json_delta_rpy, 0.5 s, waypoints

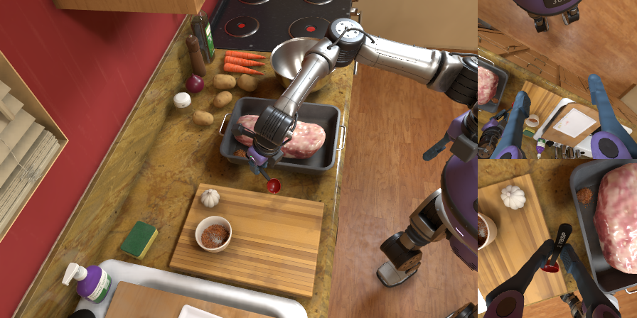R 579 -427 147, 9 -27 -96, -97 -24 -3, 13. L 371 -63 369, 0 0 -100, 0 100 0, 100. Camera 843 87 946, -23 -56 -79, -86 51 -11

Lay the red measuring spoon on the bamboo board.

{"right": {"position": {"x": 15.8, "y": 65.1, "z": -49.5}, "rotation": {"roll": 28.3, "pitch": 10.1, "yaw": 10.1}, "grip": 0.00}, "left": {"position": {"x": 0.2, "y": -0.1, "z": 0.0}}}
